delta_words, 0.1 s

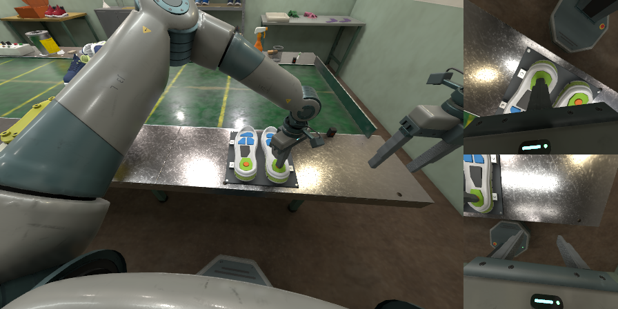R 442 339 253, 0 100 0, 99 0 -14, 88. L 185 477 360, 0 100 0, -83 0 -56, 0. Base. Head 8 49. Camera 545, 0 76 65, 100 0 0

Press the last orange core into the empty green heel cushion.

R right 1 down 1 away 3 tipaway 0 L left 1 up 5 away 1 tipaway 0 B500500500 E500500
